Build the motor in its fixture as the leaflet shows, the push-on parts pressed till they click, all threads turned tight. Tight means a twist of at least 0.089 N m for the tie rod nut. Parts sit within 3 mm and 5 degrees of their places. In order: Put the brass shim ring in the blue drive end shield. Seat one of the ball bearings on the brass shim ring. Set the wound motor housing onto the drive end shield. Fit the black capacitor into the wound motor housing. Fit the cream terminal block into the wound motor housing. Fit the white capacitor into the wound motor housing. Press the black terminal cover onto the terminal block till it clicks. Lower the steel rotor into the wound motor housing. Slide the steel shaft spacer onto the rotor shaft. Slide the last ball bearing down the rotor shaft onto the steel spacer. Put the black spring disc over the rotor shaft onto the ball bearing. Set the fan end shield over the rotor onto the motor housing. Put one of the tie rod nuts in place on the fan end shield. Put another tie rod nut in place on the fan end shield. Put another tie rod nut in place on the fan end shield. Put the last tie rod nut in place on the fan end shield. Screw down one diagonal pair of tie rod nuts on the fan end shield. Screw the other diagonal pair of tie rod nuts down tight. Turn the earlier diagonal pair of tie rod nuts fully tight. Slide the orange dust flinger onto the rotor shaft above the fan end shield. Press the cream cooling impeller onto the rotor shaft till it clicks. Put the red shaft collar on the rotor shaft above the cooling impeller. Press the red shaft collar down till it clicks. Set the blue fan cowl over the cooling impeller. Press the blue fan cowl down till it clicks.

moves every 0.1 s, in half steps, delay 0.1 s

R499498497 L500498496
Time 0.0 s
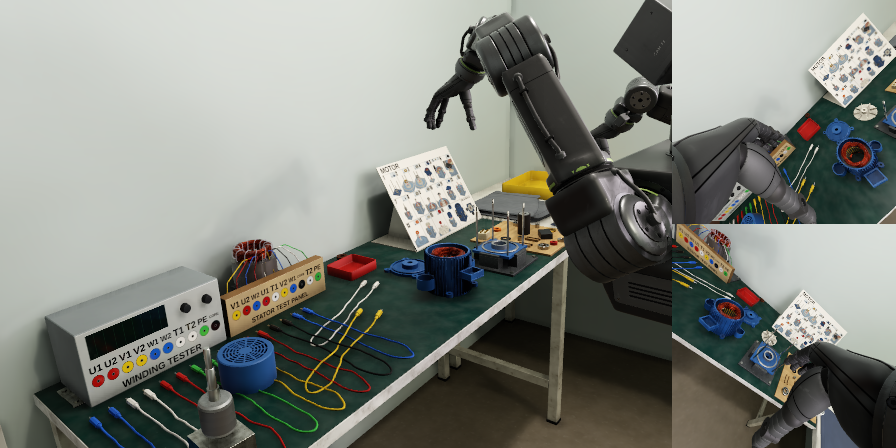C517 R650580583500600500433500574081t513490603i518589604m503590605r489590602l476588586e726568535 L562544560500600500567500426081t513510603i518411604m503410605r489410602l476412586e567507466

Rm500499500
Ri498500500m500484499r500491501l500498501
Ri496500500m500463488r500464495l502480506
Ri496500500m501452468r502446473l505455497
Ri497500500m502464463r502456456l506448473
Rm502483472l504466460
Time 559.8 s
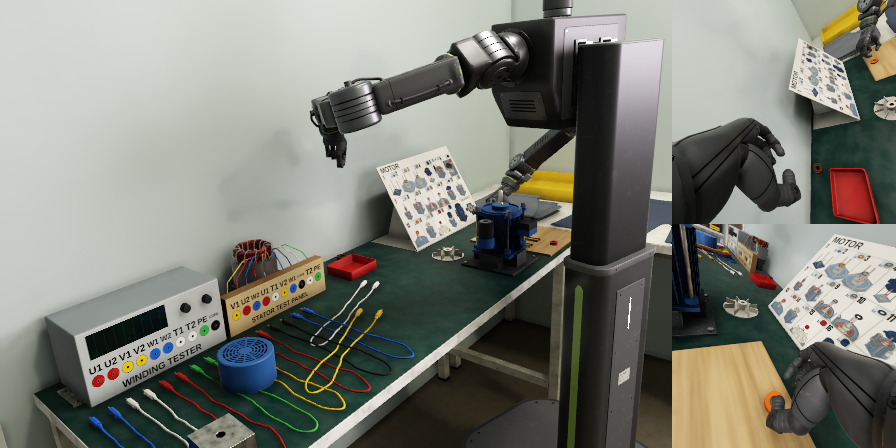C517 R624645698498595469400500505014t514521591i514558592m505537562r492534555l482533550e688553677 L497578633500600500487500401010t514477590i515444592m506464563r491466555l482467550e508527537

L503498499
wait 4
R502498501 L503498499
hold
hold
hold
R500518500t500496500i500504500
R500536500t499492500i499508499
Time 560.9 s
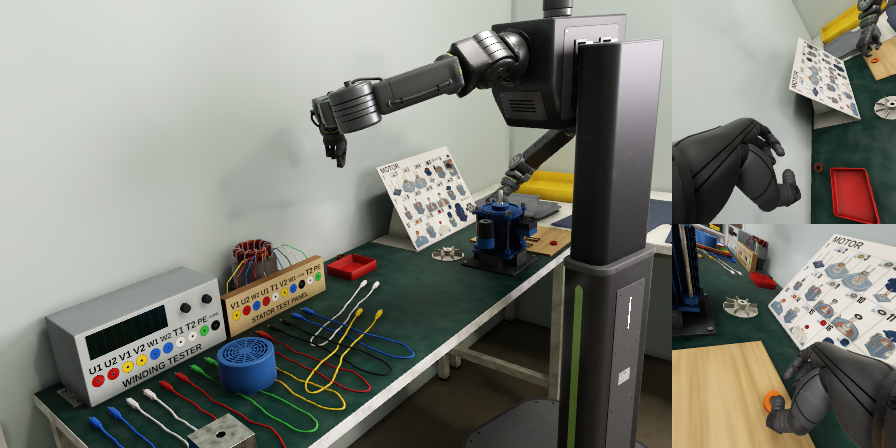C517 R624645699499595469400500505014t514521591i514558592m505537562r492534555l482533550e688553677 L497577633500600500488500401010t514477590i515444592m506464563r491466555l482467550e508527538

R500546500
R500546500 L501498498
R500540500
R500532500
R501520498
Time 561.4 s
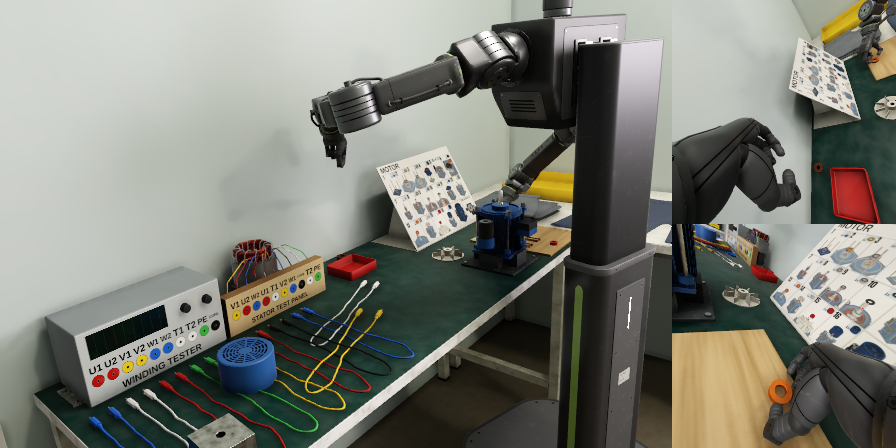C517 R624654699498595469400500505026t513513591i513566591m505537562r492534555l482533550e680560674 L497577633500600500488500401010t514477590i515444592m506464563r491466555l482467550e508527538

hold
R503502499
hold
Rt500499500
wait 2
Rt500504500i500495500
hold
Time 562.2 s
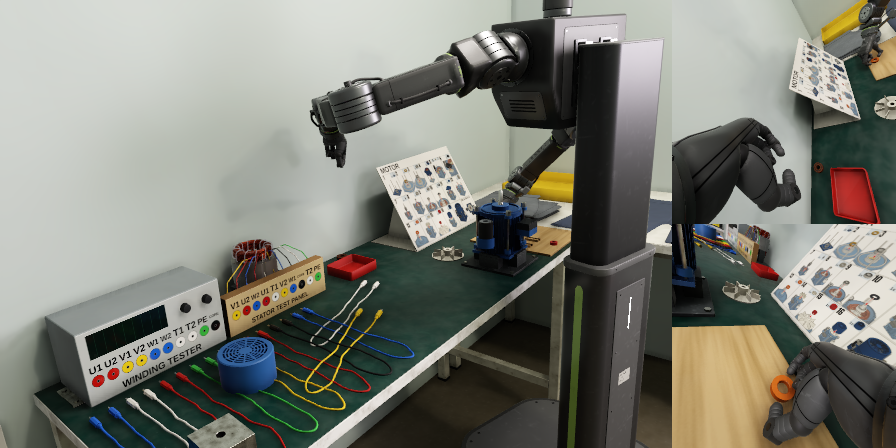C517 R624656699499595469400500505026t514513590i513566591m505537562r492534555l482533550e678562673 L497577633500600500488500401010t514477590i515444592m506464563r491466555l482467550e508527538

hold
Ri500496500
R501500498i500496501
Rt500502501i500496501
Rt500503500i500495500
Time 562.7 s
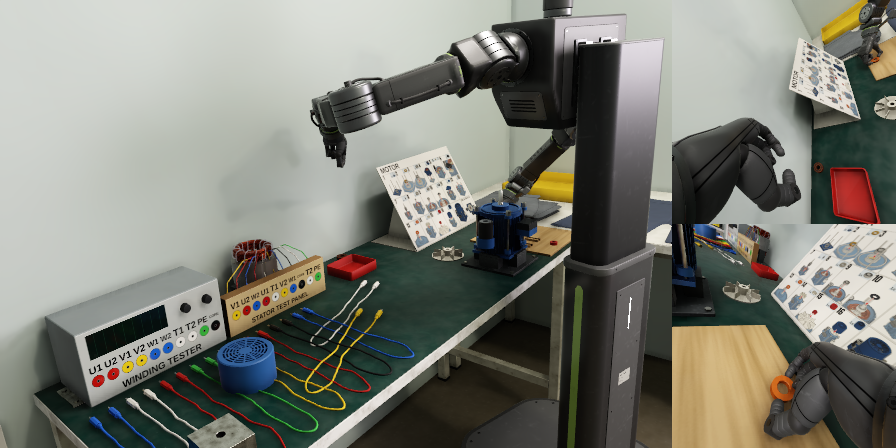C517 R624656699499595469400500505019t514517590i514559591m505537562r492534555l482533550e678562673 L497577633500600500488500401010t514477590i515444592m506464563r491466555l482467550e508527538

Rt500504500i500495500
Rt500501499i500498499
Rt500504499i501497498m500500497r500500498l500500498
R501496498l501500498
R501488498t500504500i501495499r500500497
R501478498i500496499m500500497l501500498
R503470499t500501499i500497499r500500498
R501454498m500500497r500500498e534464521
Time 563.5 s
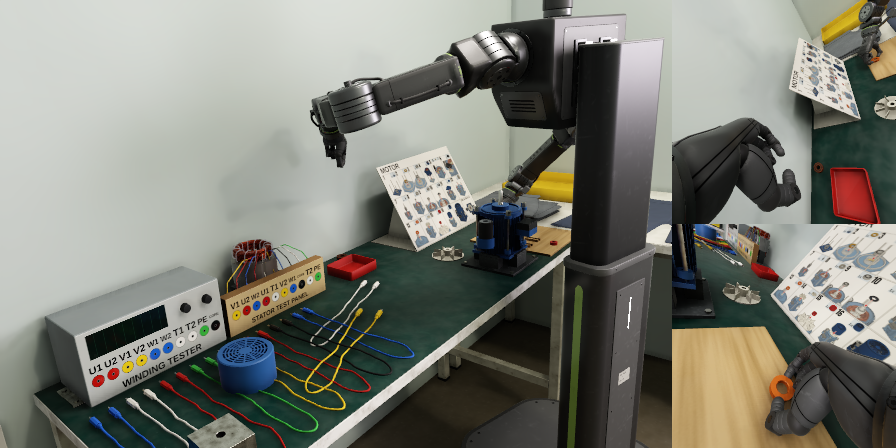C517 R624655699499595469400500505016t514519591i514557591m505537559r492534553l483533548e679561673 L497577633500600500488500401010t514477590i515444592m506464563r491466555l482467550e508527538

R503432499m500500499r500501498l500501499e548446530
R501404498
R501384498
R502380496i501496499
R502392496t500502500i501495499
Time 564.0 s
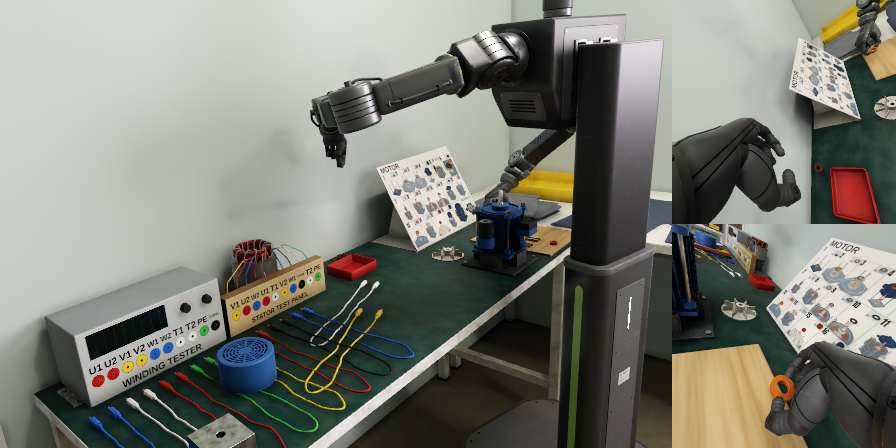C517 R624640699499595470400500505016t514519590i514558591m505537557r492535551l482534546e691549679 L497577633500600500488500401010t514477590i515444592m506464563r491466555l482467550e508528537

R502420496m500500499l500500499
R501454498t500503499r499500498l500501499
Rm500500498
Rr500501498l500501499
Rt499501499i500497499r500501500
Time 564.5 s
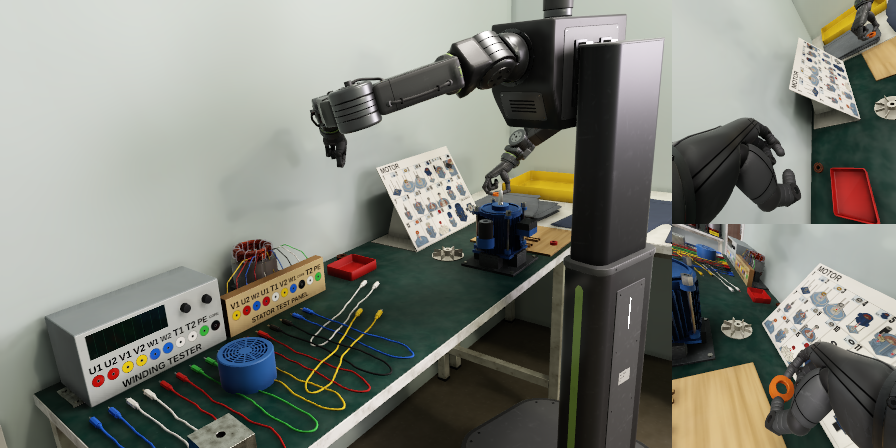C517 R624625699499595469400500505015t514519591i514557592m506537556r491535549l482534545e698540681 L497577633500600500488500401010t514477590i515444592m506464563r491466555l482467550e508528538

Rm500500501r500500501l500499501
hold
Rt500501499m500500502 B500505503
B500513510
B499522517
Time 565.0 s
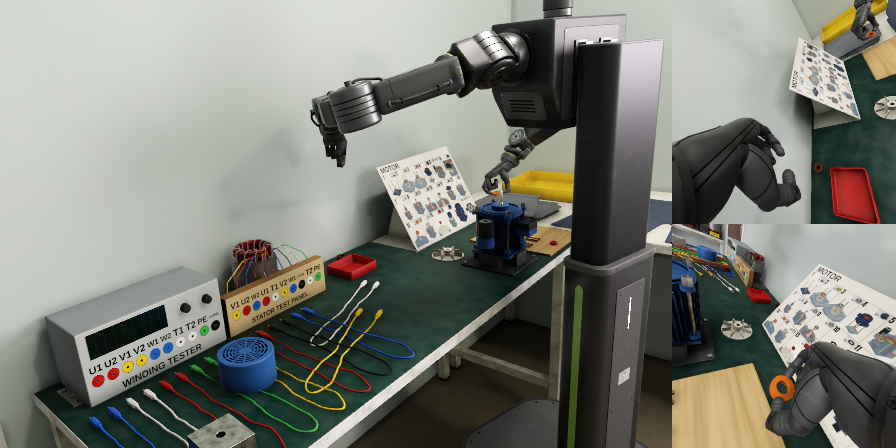C517 R623625699498595469400500505016t514519590i514558592m505537556r491535550l482534545e697540681 L497577632500600500488500401010t514477590i515444592m506464563r491466555l482467550e508528537

R495496493 B499531523
B499539528
B498546534
B497552539
B497557542
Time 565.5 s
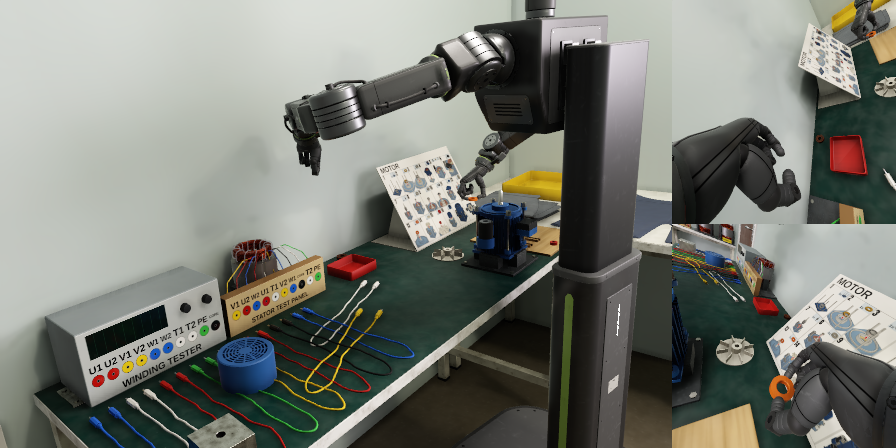C517 R597625687501595469400500495016t514519590i514558592m505537557r491535550l482534545e673539676 L477577608500600500497500400010t514477590i515444592m506464563r491466555l482467550e497527514

B497561544
B497563547
B497564548
B497564547
B497562546
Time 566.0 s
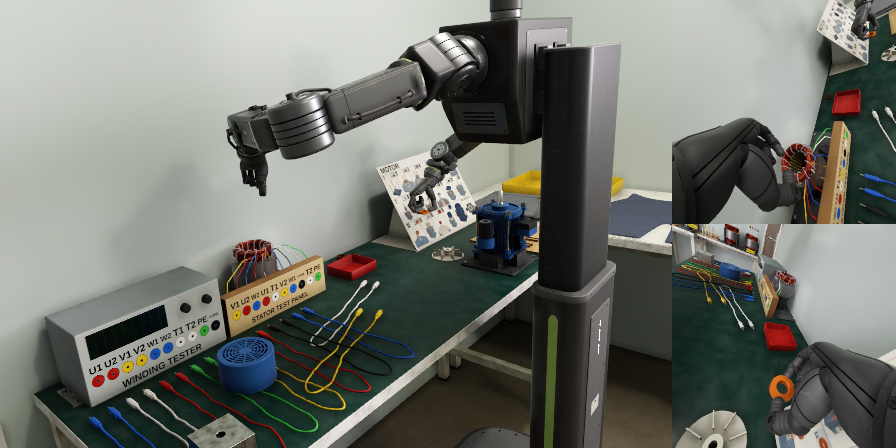C517 R553625658507595470402500478016t514519590i514558592m505537557r491535550l482534545e629540660 L448577560500600500514500401010t514477590i515444592m506464563r491466555l482467550e484527471

B497559544
B497555540
B497549536
B498542532
B499535526
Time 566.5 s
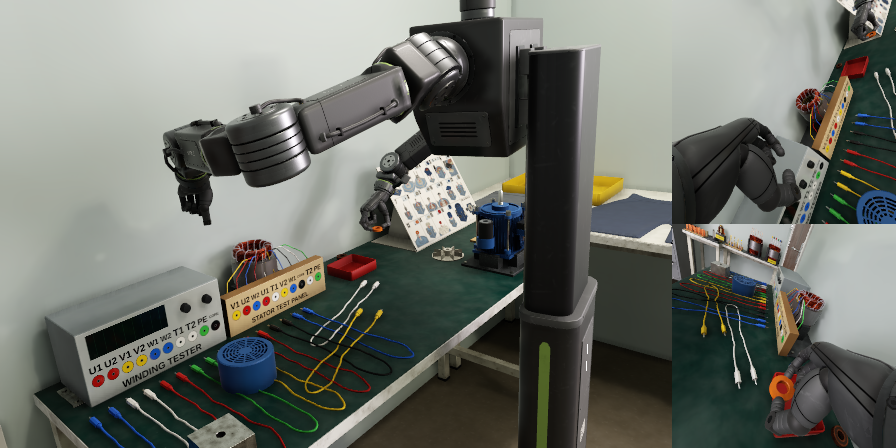C517 R516624624512595471407500463016t514519590i514558592m505537557r491535550l482534545e591539638 L428578510500600500530500405010t514477590i515444592m506464563r491466555l482467550e478527429

B499527519
B500518513
B500508507
hold
hold
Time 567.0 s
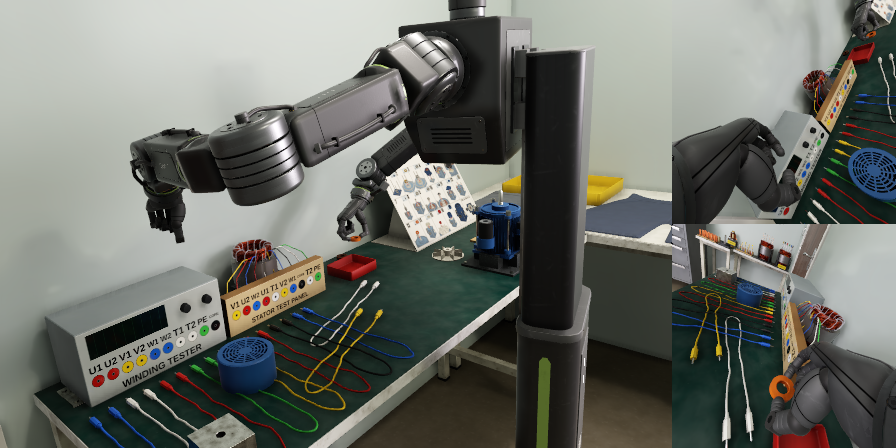C517 R502624608514595472410500457016t514519590i514558592m505537557r491535550l482534545e576540628 L422578489500600500536500407010t514477590i515444592m506464563r491466555l482467550e477528411

hold
hold
hold
R500500496 L500502496
R503512499e498514499 L503512499e499514502
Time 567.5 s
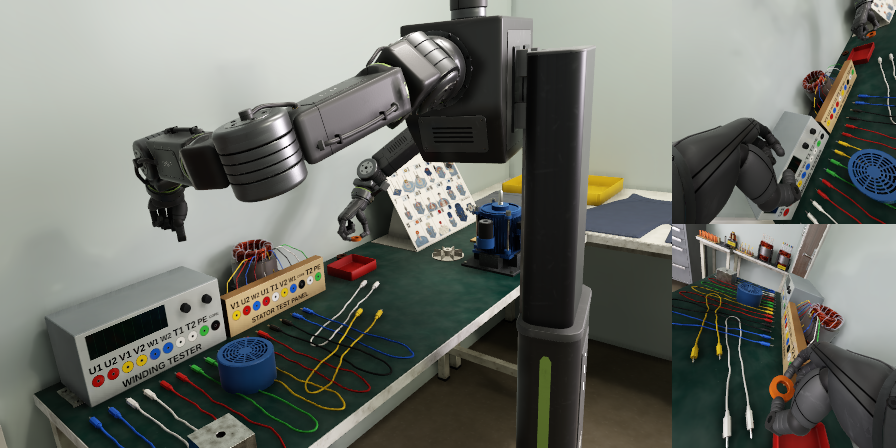C517 R503625609513595472410500457016t514519590i514558592m505537557r491535550l482534545e576540628 L422577490500600500536500407010t514477590i515444592m506464563r491466555l482467550e477528411

R504530502e498532499 L504528502e499532502
R502548501e496548498 L504546502e498548504
R502558501e495556497 L502556501e498556504
R501558498e495558497 L501558498e498556504
R501548498e500552500 L501550498e499552502
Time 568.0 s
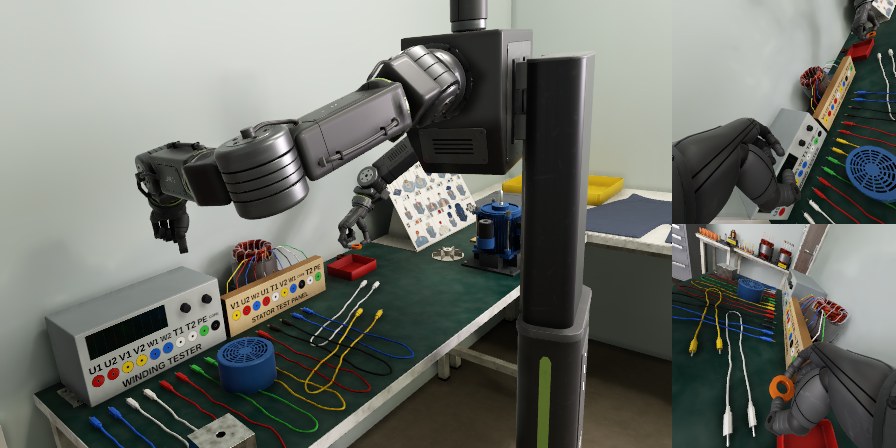C517 R503630609513595472410500457016t514519590i514558592m505537557r491535550l482534545e576546628 L423583490500600500536500407010t514477590i515444592m506464563r491466555l482467550e477534412

R503532499e501538503 L503532499e497542501
Re501520503
hold
hold
hold
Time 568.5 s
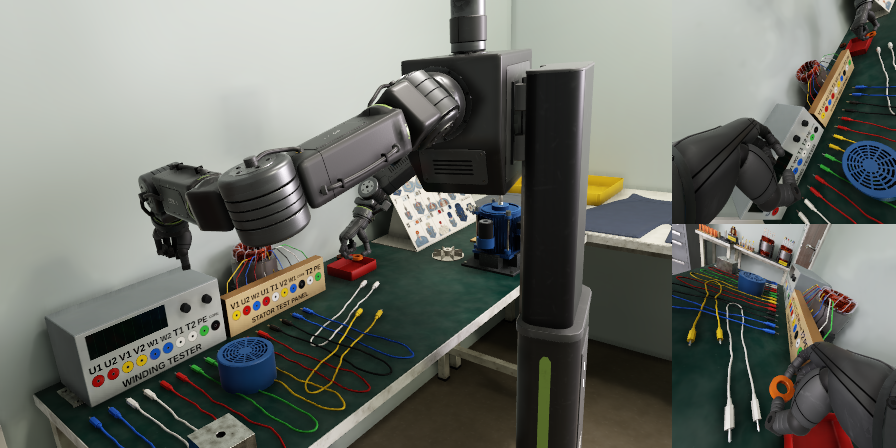C517 R503638609513595472410500457016t514519590i514558592m505537557r491535550l482534545e576553628 L422591490500600500536500407010t514477590i515444592m506464563r491466555l482467550e477541411

R503496499
R514476503499492502500
R534456508498484504500
R568444515498472504500
R600442522497462505500
R619442529498460504500
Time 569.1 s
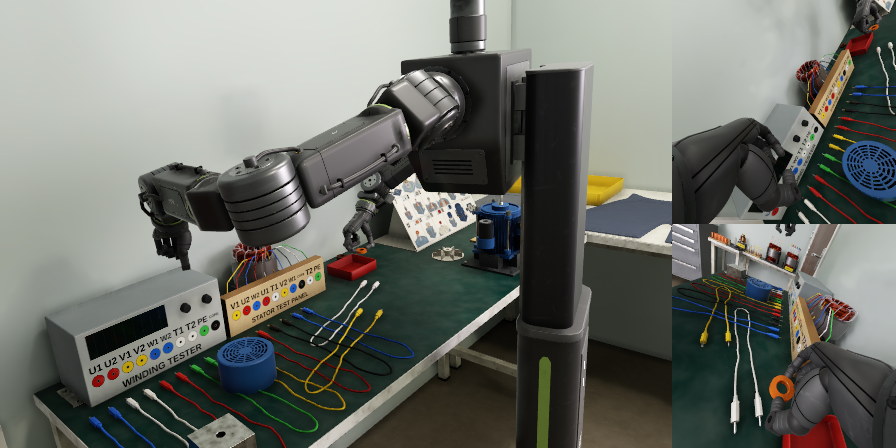C517 R508633610514595473413499450016t514519590i514558592m505537557r491535550l482534545e581550629 L422591490500600500536500407010t514477590i515444592m506464563r491466555l482467550e477541411

R628444534500462504500i501496498r500500501
R630444535501468503500t500502500i501495498
R631442533502472501500m500500499r500500499 L501500498
R631440533503476499500t500503499i501495498m500500498l500501499
R629440532505480498500
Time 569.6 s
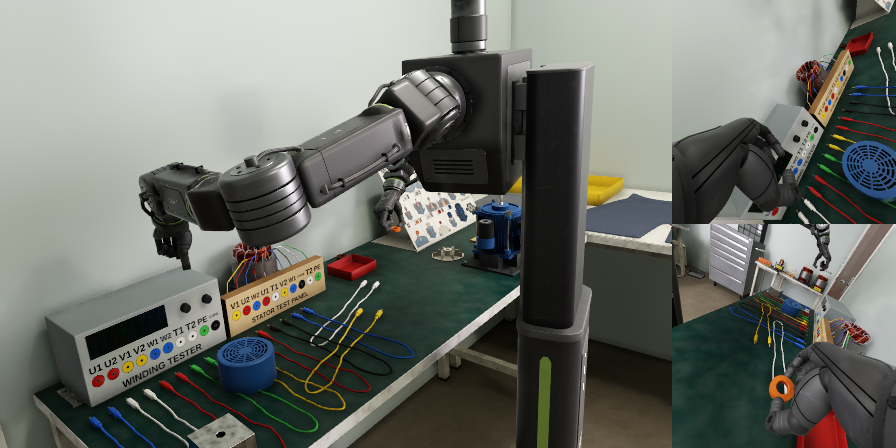C517 R531622616517596477427496431016t514519591i514557591m505537557r492535551l482534546e599538630 L422591490500600500536500407010t514477590i515444592m506464563r491466555l482467550e477541412

R631440528505480498500r500501499
R633442525504480497500r500501499l501500499
R634442521504480497500
R633444518502480496500e569440460
R634448517500480496500
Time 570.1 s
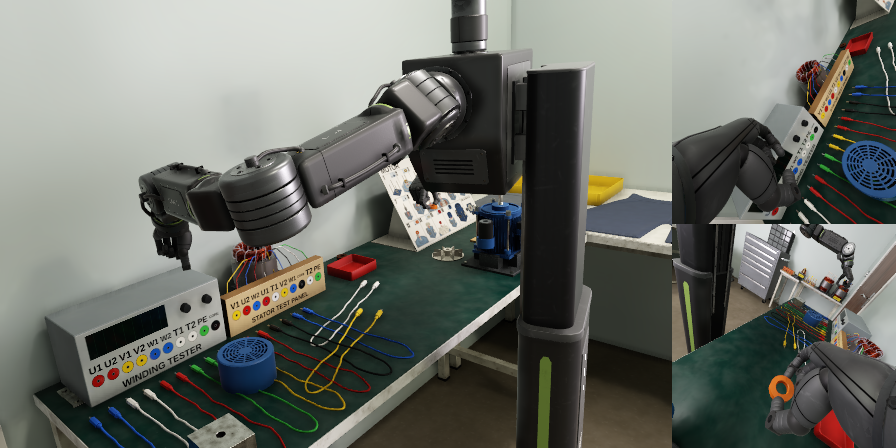C517 R561609624521597484440500420015t514519591i515557591m506537555r492536549l482535544e616523625 L422591490500600500536500407010t514477590i515444592m506464563r491466555l482467550e477541412

R637452516500480496500
R640456515498482495500
R641462517498484495500e528438465
R637472520496486494500e506436478
R627486522496488494500e494448490
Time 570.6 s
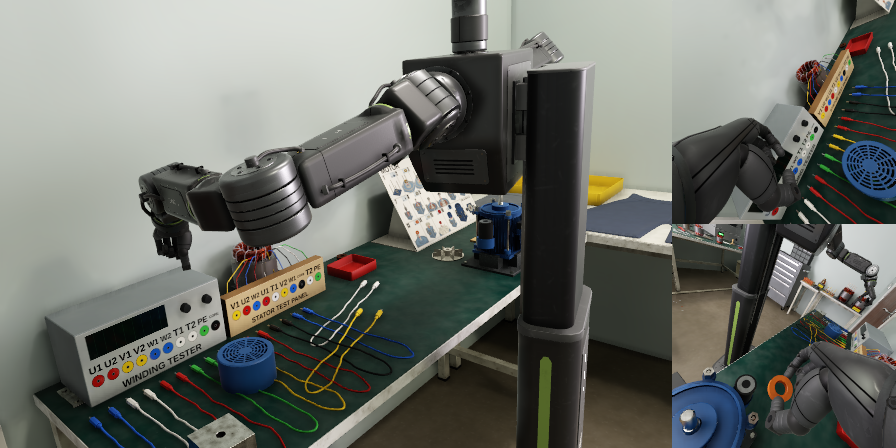C517 R586599627524596487450501413015t514519591i515557591m506537555r492536549l482534544e628511615 L422591490500600500536500407010t514477590i515444592m506464563r491466555l482467550e477541412

R598508519495490496500e488476503
R567526513
R537526507
Ri500496499
Rt500501499i500497500l500500501
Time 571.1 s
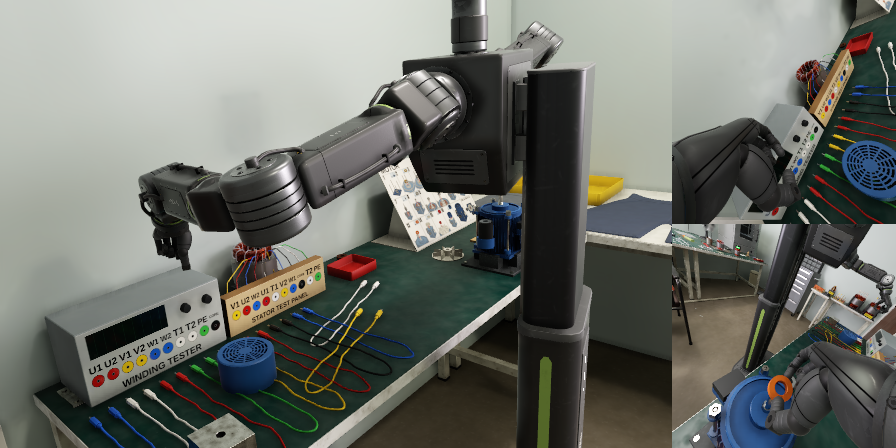C517 R608600632527595486456499410015t514519591i515557591m506537555r492536549l482534544e627506615 L422591490500600500536500407010t514477590i515444592m506464563r491466555l482467550e477541412

Rm500500501r500499501
hold
R501500498m500500502r500499502l500499501
hold
hold
R499500497513500504500
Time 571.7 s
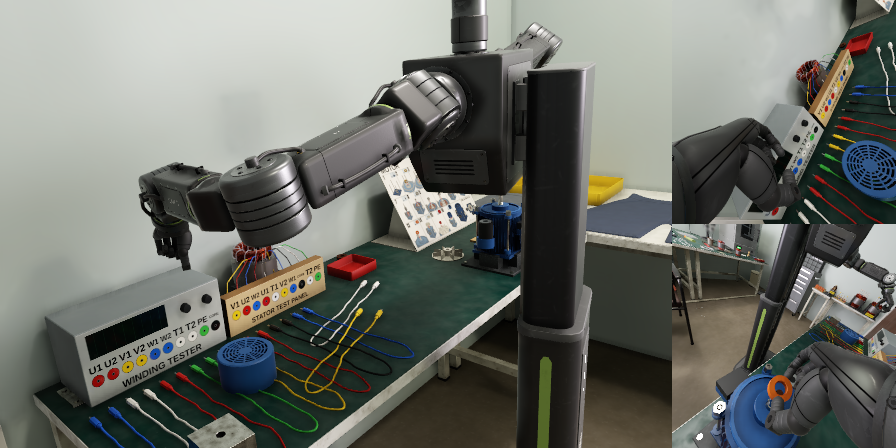C517 R609601632528595486456500410015t514519591i514557592m506537557r492535550l482534545e626506616 L422591490500600500536500407010t514477590i515444592m506464563r491466555l482467550e477541412

R496500498525500508500
R497502496527500509500
R499506497521500508500
R499512497
R500520500
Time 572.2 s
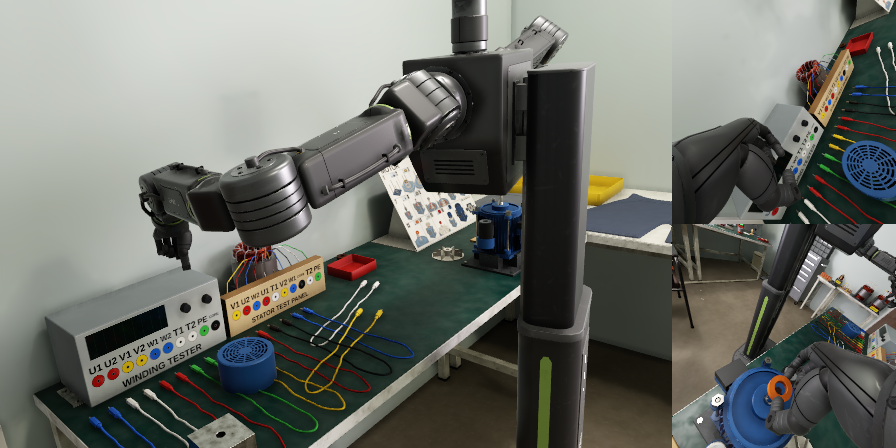C517 R608602632524597499456510411015t514519591i514557592m505537557r492535551l482533545e629503612 L422591490500600500536500407010t514477590i515444592m506464563r491466555l482467550e477541412

R501534498
R503544499
R503544499
R501536498
R501528498
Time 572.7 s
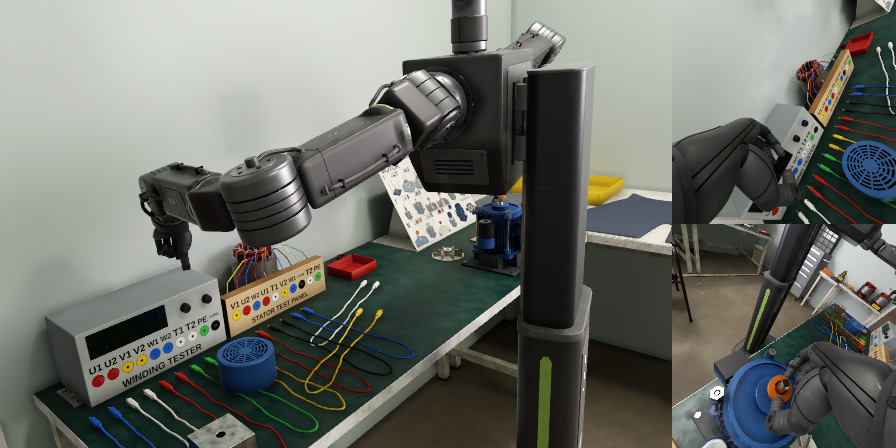C517 R608609632523597501456511411015t514519591i514557592m505537557r492535551l482533545e628506615 L422591490500600500536500407010t514477590i515444592m506464563r491466555l482467550e477541412

R501522498
R501514498
hold
hold
hold
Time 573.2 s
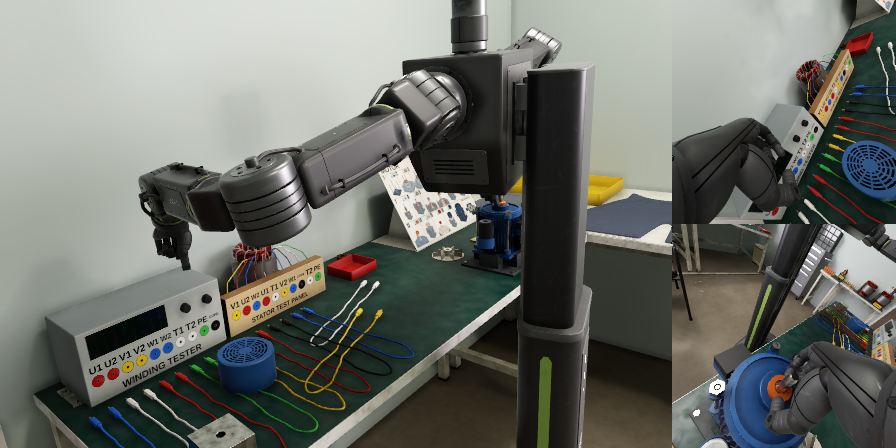C517 R608613632523597501456511411015t515519590i514557592m505537557r492535551l482533545e627509616 L422591490500600500536500407010t514477590i515444592m506464563r491466555l482467550e477541412

Ri500499500
Rt500499500i500501500
hold
Rt500498500i500502500
Rt500497500i500503500
Rt499495500i499505500
Rt499495500i499509500m500500502r500500502l500500501
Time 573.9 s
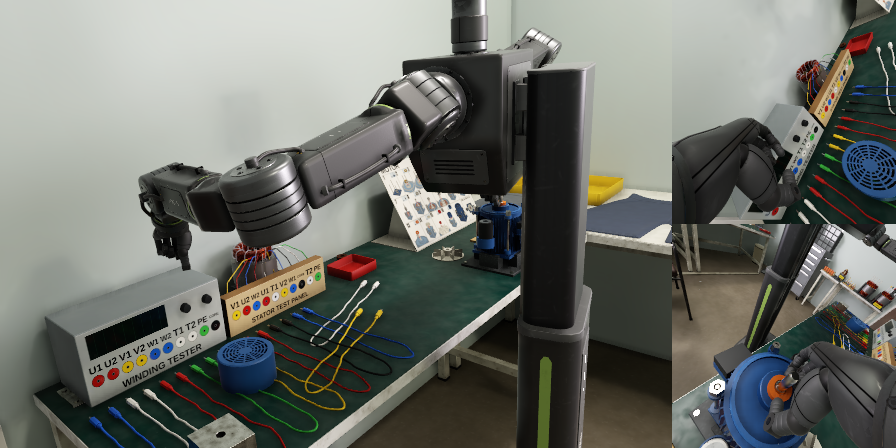C517 R608613632523597501456511411018t515517590i514558591m505537557r492535551l482533545e627509616 L422591490500600500536500407010t514477590i515444592m506464563r491466555l482467550e477541412

Rt499498500i498509500m500500504l500499503
Ri499508500m500500504
Ri499505501m500500503r500500502l501500503
R501484498
R501458498i500498500m500500501r500500502
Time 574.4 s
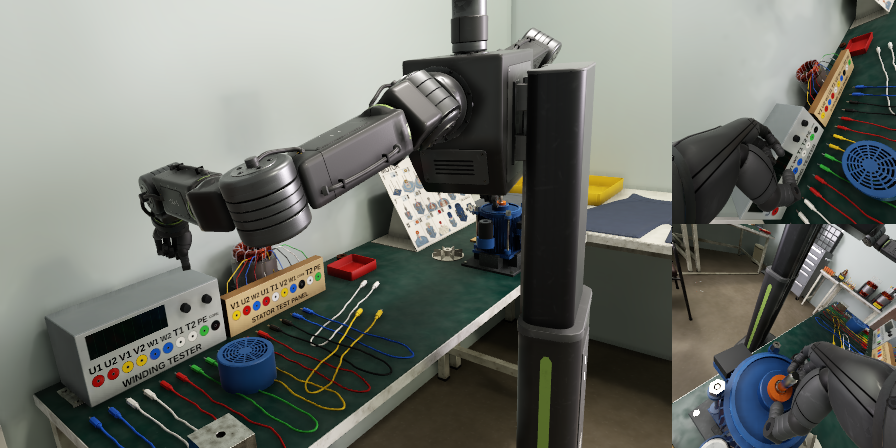C517 R608613632523597501456511411026t513514590i513568591m505537561r492534553l482533549e627509616 L422591490500600500536500407010t514477590i515444592m506464563r491466555l482467550e477541412

R504440497i501496500l500500501
R502434496
R502448496i500498500r500499501
R501470498
hold
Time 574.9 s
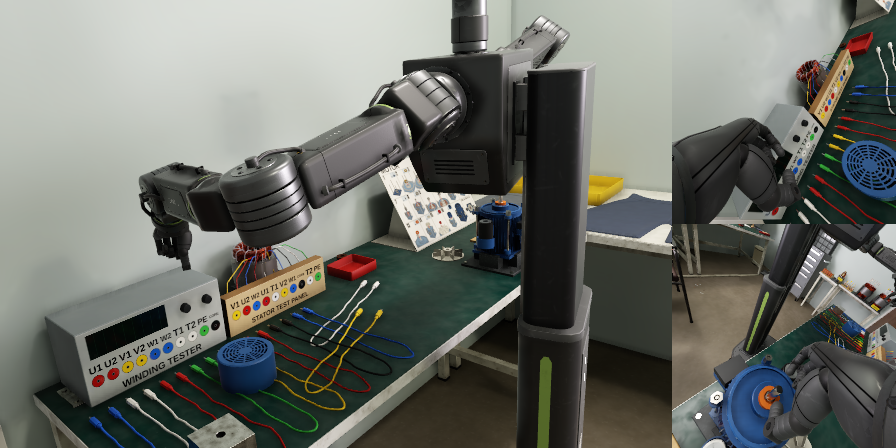C517 R608602632523597501456511411025t513514590i513565591m505537562r492534555l482533550e629503612 L422591490500600500536500407010t514477590i515444592m506464563r491466555l482467550e477541412

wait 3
R501498498
hold
Rt500499502i500501503
Rt501495508i499507509
Rt502486513i499516513
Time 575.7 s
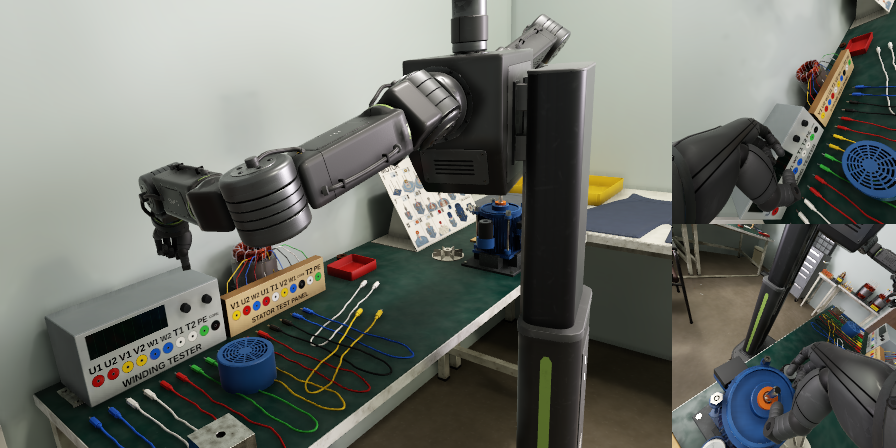C517 R608601632523597501456511411025t513514590i513565591m505537562r492534556l482533550e630502612 L422591490500600500536500407010t514477590i515444592m506464563r491466555l482467550e477541412

Rt500480511i500521509
Rt500482506i501513504
Rt498489501i501507499
Rt498495499
Rt499498499
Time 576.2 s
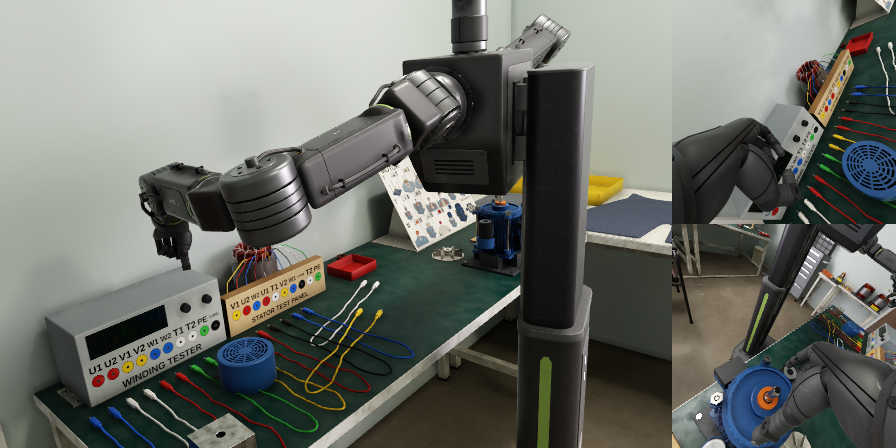C517 R608601632523597501456511411058t514491604i513587604m505537562r492534556l482533550e630502612 L422591490500600500536500407010t514477590i515444592m506464563r491466555l482467550e477541412

Ri500503499
hold
hold
hold
hold
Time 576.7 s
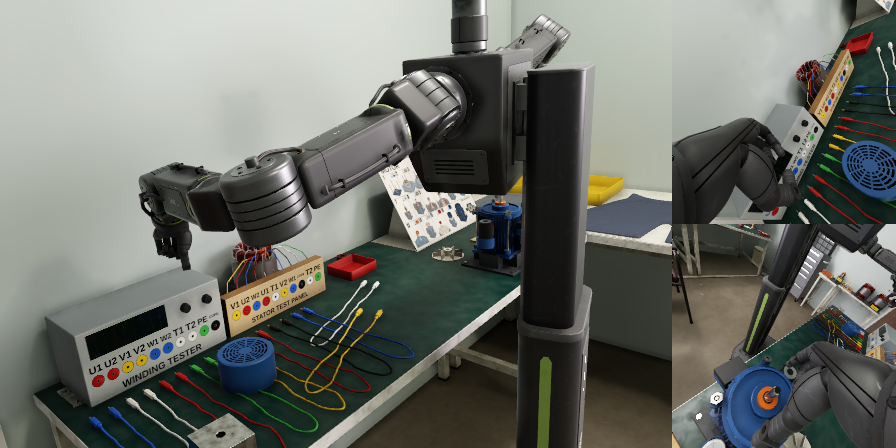C517 R608601632523597501456511411061t513490603i513588604m505537562r492534556l482533550e630502612 L422591490500600500536500407010t514477590i515444592m506464563r491466555l482467550e477541412

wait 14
R498470499504514500500t500509501i500496501
R495442502506530501500t500515501i500490501
R492418503510544503500t500516501i500488501
R490410502510550503500t500514501i500490500
R489410504510552503500t500506500i500491499
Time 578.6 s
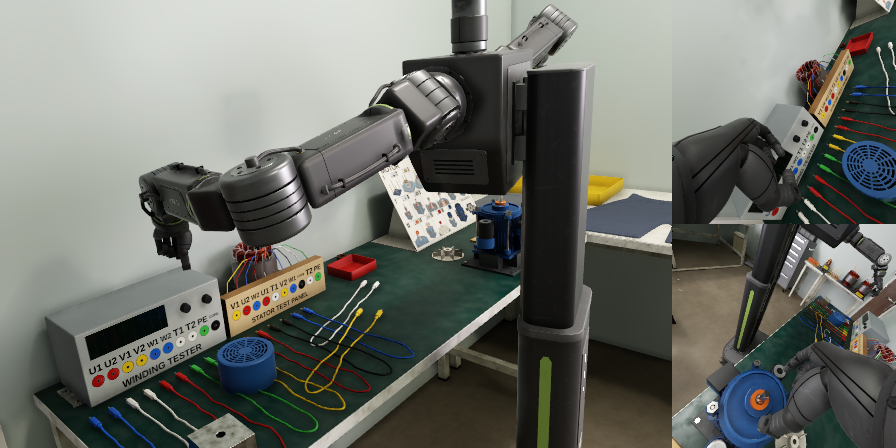C517 R607592633522597501441514420040t513504604i513576606m505537562r492534556l482533550e632497607 L422591490500600500536500407010t514477590i515444592m506464563r491466555l482467550e477541412

R488414503507552504500t500505500i500490500e514448444
R486418506507552504500t500504500i500496500e514456444
R488422507507552504500i500496500e524474441
R487428509507552504500t500502500i500497500e534494439
R487434509506552505500t500505499i500492499m500500498r500500498l500500498e541508440
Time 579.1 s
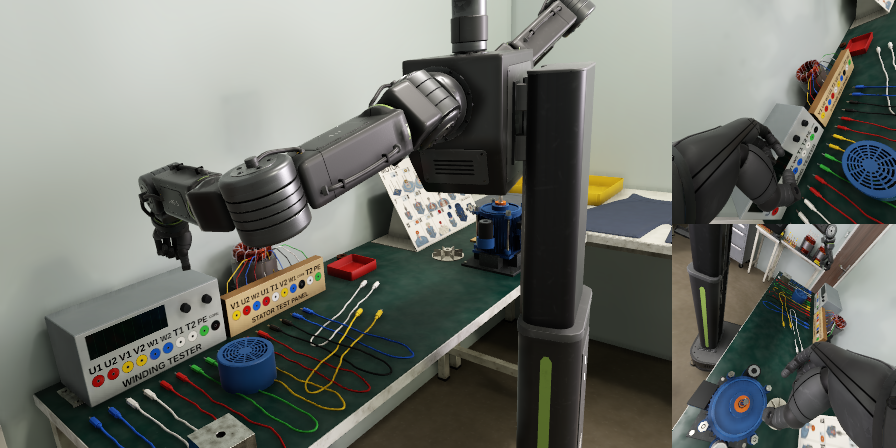C517 R604574634521598499416517449028t513512605i513567605m505537562r492534556l482533550e636487594 L422591490500600500536500407010t514477590i515444592m506464563r491466555l482467550e477541412

R484440510506552505500t500501500i500499500m500500501r500501500l501500500e538516445
R483446512505552504500m500500501r500500501l500500501e534522452
R480454514505552503500r500500501l500500501e531526459
R479460516505552503500e527528467
R478468518505552503500e524528474
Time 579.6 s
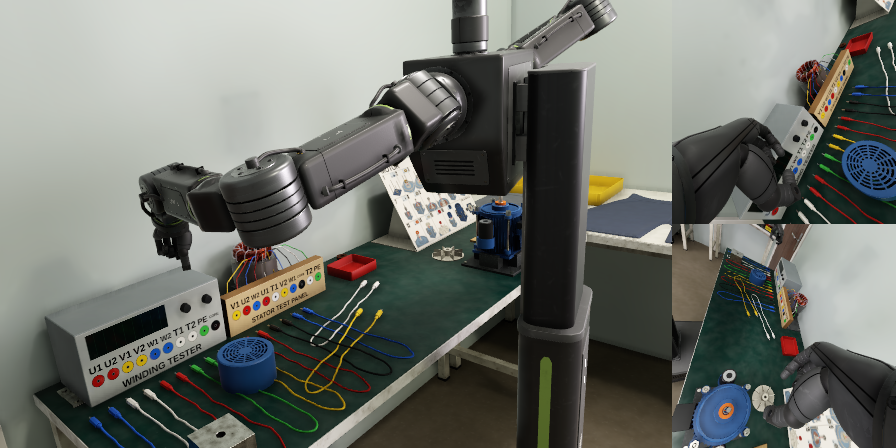C517 R600563636517598496403516481025t513513604i513565605m505537563r492534556l482533550e644490583 L422591490500600500536500407010t514477590i515444592m506464563r491466555l482467550e477542412

R477476520505554503500e519524480
R473484523505554503500e508508488
R472490524506552501500
R470496525506552501500
R470502525506552501500
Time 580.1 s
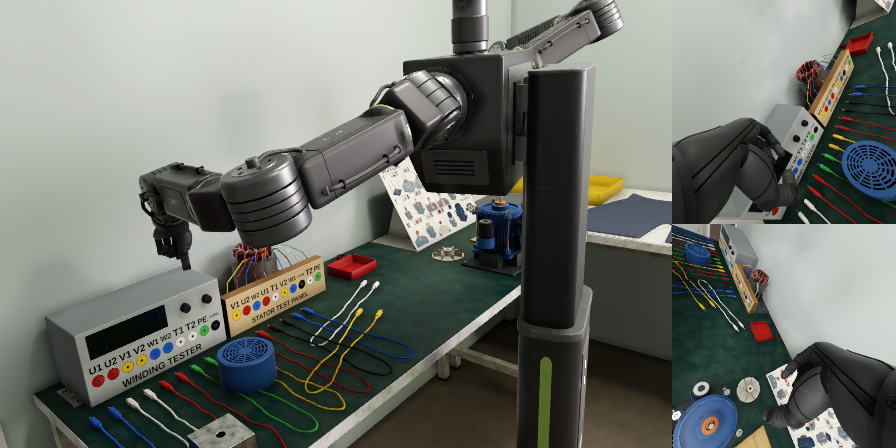C517 R594559641515599494403516520026t513513605i513565605m505537563r492534556l482533550e647493580 L423591490500600500536500407010t514477590i515444592m506464563r491466555l482467550e477542412

R470508525506552501500
R472512526508552502500
R472516526508552502500
R473518527508552502500e433426527
R474522525508552502500
